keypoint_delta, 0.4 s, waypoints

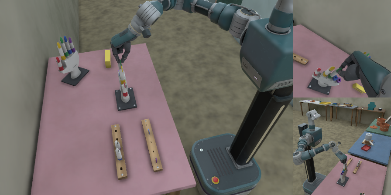R -131 598 754, -11 99 -7, -98 -12 -13, 0, tips 15 41 124, 16 54 126, 7 45 63, -10 43 56, -22 41 51. Base. Camera 856, -3 74 67, 100 4 0

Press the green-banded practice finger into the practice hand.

R500525501505499501505500501t501511496i502486495m500500500r500500500l500500500 B500500500
